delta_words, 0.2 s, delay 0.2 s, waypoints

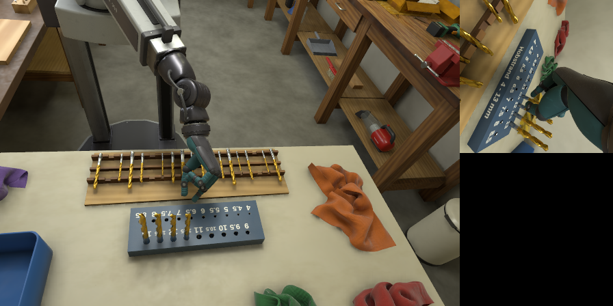R -8 565 346, -42 63 -66, 90 18 -40, 0, tips 22 34 122, 22 62 123, 6 29 74, -9 26 81, -17 28 71. Base. Camera 1468, 11 75 65, 99 -15 0

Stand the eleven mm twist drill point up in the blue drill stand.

R left 5 down 4 away 20 tipaway 10 ccw 2 tipright 2 open 1t500499500i500500500m500500500r500500500l500500500 B500500500
